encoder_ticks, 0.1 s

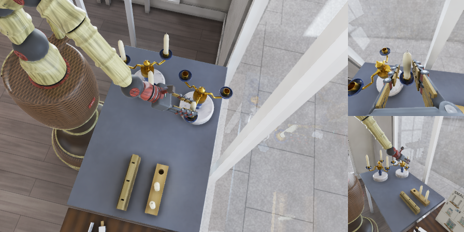R joints 3 -3 49 99 129 26 35, 691 63 249, 75 30 -58, 36 -93 -2, 39. Torso joints 247. Camera 762 -411 1247, -11 38 -92, 92 39 5
2080,2014,2602,3177,3511,2341,2446,39,247

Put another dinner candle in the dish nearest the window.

2083,2008,2600,3185,3506,2343,2449,39,247
